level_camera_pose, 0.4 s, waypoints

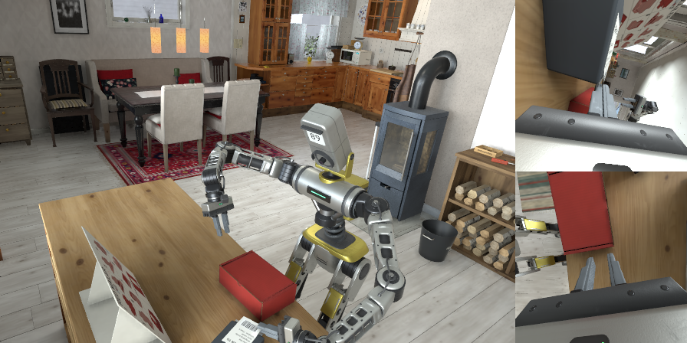R -81 764 1170, 26 93 -28, -74 0 -68, 24. L 69 885 838, -82 21 53, -17 -98 11, 0. Base. Camera 1795, 2 40 92, 100 -6 0
R480691543526593472426500432024 L517721460418521553483402511000 B500500500

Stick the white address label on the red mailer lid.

R480691542 L518718461418521553482402511000
